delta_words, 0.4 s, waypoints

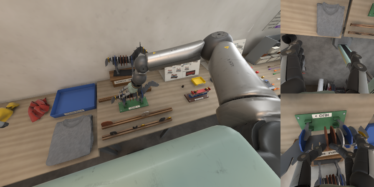R -54 557 420, -21 94 28, -95 -13 -30, 8, tips 0 -13 144, 23 79 145, 0 13 146, -23 84 143. L -506 293 77, 0 100 0, 96 0 28, 126, tips 0 76 145, 23 -74 147, 0 -74 147, -23 -74 147. Base. Head -16 53. Camera 753, 0 80 60, 100 0 0

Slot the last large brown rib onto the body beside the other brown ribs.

R left 9 up 26 near 10 tipnear 1 ccw 6 open 11t500494500i500522485m500504501r500518487 L right 0 tipaway 0 B500500500 E501500
